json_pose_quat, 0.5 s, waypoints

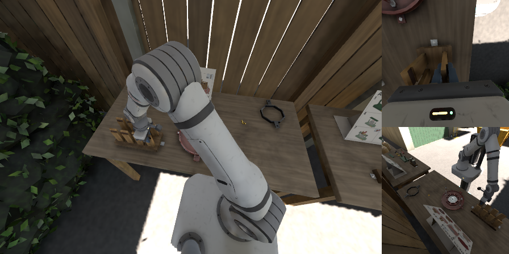R 306 468 110, 0 1 -100, -100 -4 0, 13. Base. Camera -8 166 784, 54 12 -83, 22 -98 0
{"arm": {"position": [0.306, 0.468, 0.110], "rotation": [0.002, -0.721, 0.693, 0.002], "gripper": 0.013}, "base": [0.000, 0.000, 0.000]}

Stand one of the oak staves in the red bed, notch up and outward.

{"arm": {"position": [0.306, 0.467, 0.138], "rotation": [0.005, -0.725, 0.688, 0.004], "gripper": 0.000}}
